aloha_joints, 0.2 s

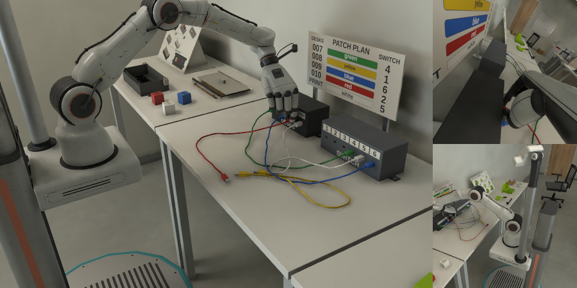R joints -8 51 67 -66 91 102, 750 -52 63, 12 -6 -99, -24 -97 3, 0, tips 17 54 175, 22 83 178, 9 64 89, -15 61 79, -31 60 72. Torso joints 488. Base. Camera -31 -1128 663, 36 81 -47, 89 -44 -7
[-0.144, 0.883, 1.176, -1.160, 1.589, 1.787, 0.00, 0.017, 0.054, 0.175, 0.022, 0.083, 0.178, 0.009, 0.064, 0.089, -0.015, 0.061, 0.079, -0.031, 0.060, 0.072, 0.488, 0.000, 0.000, 0.000]

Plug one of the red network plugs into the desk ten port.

[-0.143, 0.872, 1.194, -1.153, 1.573, 1.798, 0.00, 0.029, 0.079, 0.166, 0.028, 0.055, 0.166, 0.009, 0.064, 0.089, -0.015, 0.061, 0.079, -0.031, 0.060, 0.072, 0.488, 0.000, 0.000, 0.000]
